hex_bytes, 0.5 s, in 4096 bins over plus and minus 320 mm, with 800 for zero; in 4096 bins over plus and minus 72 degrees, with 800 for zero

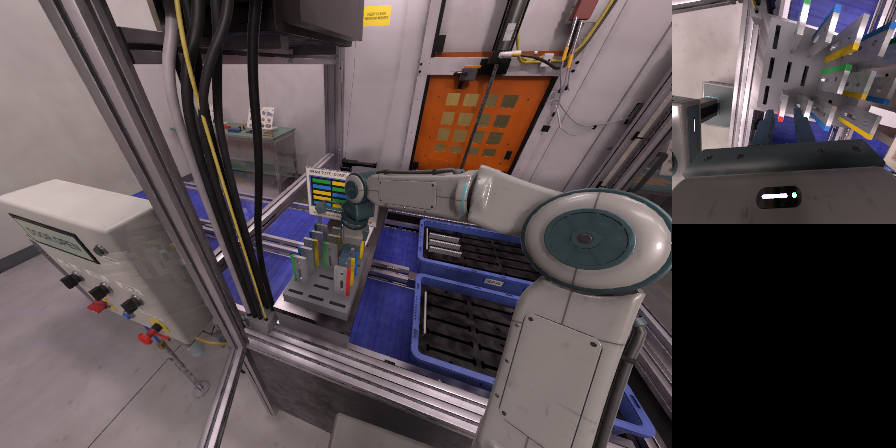R 20 444 470, -19 98 5, 3 -5 100, 27. Base. Head 16 35. Camera 1615, 0 58 81, 100 0 0

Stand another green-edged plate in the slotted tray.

B158E29057D689C9AFC0A800800800800800
